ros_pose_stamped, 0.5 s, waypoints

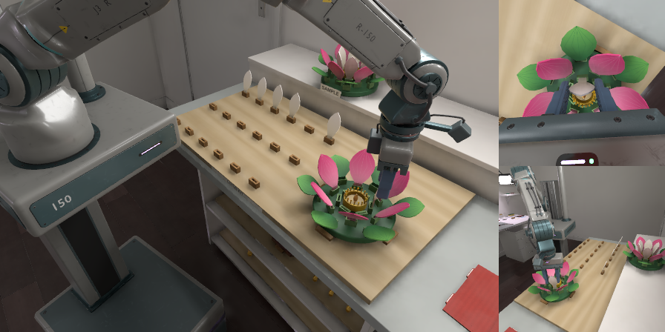R 603 343 111, 2 1 -100, 29 -96 -1, 38. Base. Camera 689 -186 549, -48 61 -63, 79 61 -2
pose: {position: {x: 0.6027, y: 0.3434, z: 0.1107}, orientation: {x: -0.989, y: -0.146, z: -0.012, w: 0.005}}
gripper: {position: 0.0384}
base: {forward: 0.0000, left: 0.0000, turn_left: 0.000}

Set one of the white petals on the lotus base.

pose: {position: {x: 0.6008, y: 0.3434, z: 0.0956}, orientation: {x: -0.989, y: -0.146, z: -0.009, w: 0.004}}
gripper: {position: 0.0357}
base: {forward: 0.0002, left: 0.0001, turn_left: 0.000}
